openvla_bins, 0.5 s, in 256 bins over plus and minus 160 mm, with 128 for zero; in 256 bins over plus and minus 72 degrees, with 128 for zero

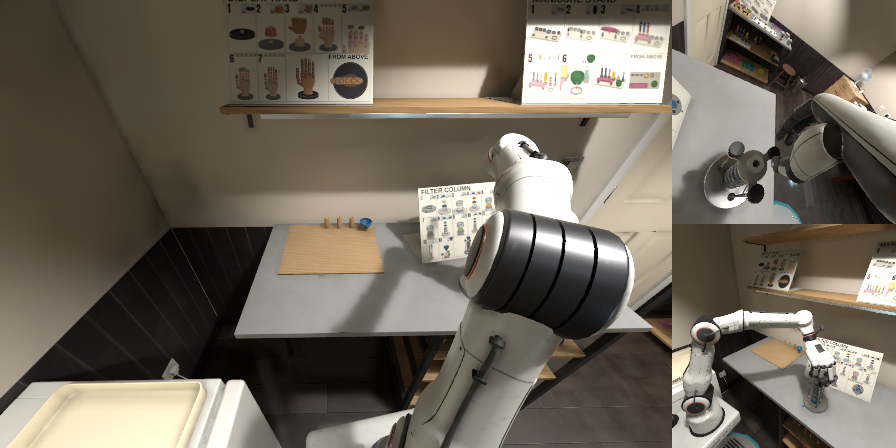R 542 67 637, 4 83 56, 94 15 -30, 31, tips 20 41 176, 34 93 177, 9 93 178, -14 58 86, -31 56 78. Base. Camera 1553, 0 -82 -57

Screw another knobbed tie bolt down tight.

127 127 128 128 116 120 44 129 132 128 128 123 128 128 124 128 128 127 131 128 127 131 128 128 128
